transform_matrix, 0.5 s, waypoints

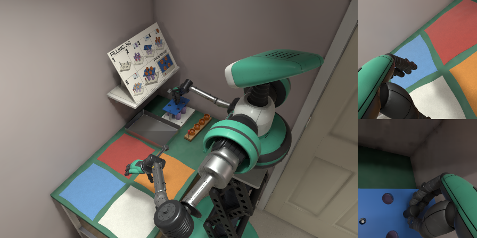R 559 -347 135, 1 0 -100, 81 -58 1, 13, tips 14 33 124, 24 61 125, 6 59 125, -10 42 56, -22 42 51. L 378 277 204, 0 0 -100, -100 0 0, 96, tips 15 12 123, 21 -106 124, 4 -106 125, -13 -107 122, -28 -104 102. Base. Camera -124 797 1273, 36 -62 -70, -86 -51 1
right matrix: 0.584 0.812 0.014 0.559 0.812 -0.584 -0.001 -0.347 0.008 0.012 -1.000 0.135; gripper: 0.013; thumb: 0.014 0.033 0.124; index: 0.024 0.061 0.125; middle: 0.006 0.059 0.125; ring: -0.010 0.042 0.056; little: -0.022 0.042 0.051
left matrix: -0.001 -1.000 -0.004 0.378 -1.000 0.001 -0.005 0.277 0.005 0.004 -1.000 0.204; gripper: 0.096; thumb: 0.015 0.012 0.123; index: 0.021 -0.106 0.124; middle: 0.004 -0.106 0.125; ring: -0.013 -0.107 0.122; little: -0.028 -0.104 0.102
base: 0.000 0.000 0.000

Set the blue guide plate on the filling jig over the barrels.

right matrix: 0.584 0.812 0.014 0.558 0.812 -0.584 -0.001 -0.347 0.008 0.012 -1.000 0.129; gripper: 0.000; thumb: 0.016 0.051 0.118; index: 0.022 0.050 0.122; middle: 0.006 0.052 0.122; ring: -0.011 0.042 0.056
